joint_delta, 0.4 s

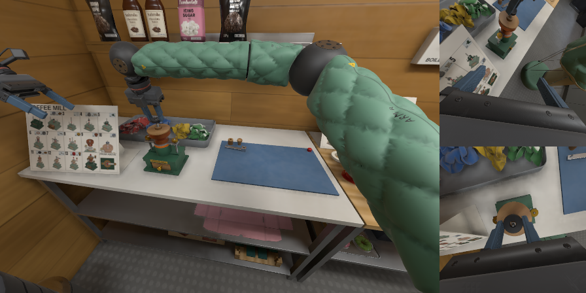R joints 109 -9 -88 86 -86 91 -88, 616 393 246, 26 1 -96, 5 -100 0, 38. L joints 91 105 -67 109 138 -92 -47, 470 635 311, 19 -67 -72, -89 -42 15, 110. Torso joints 481. Camera 144 28 487, 80 18 -58, 22 -98 1

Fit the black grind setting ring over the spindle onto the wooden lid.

R488501489509491488509489
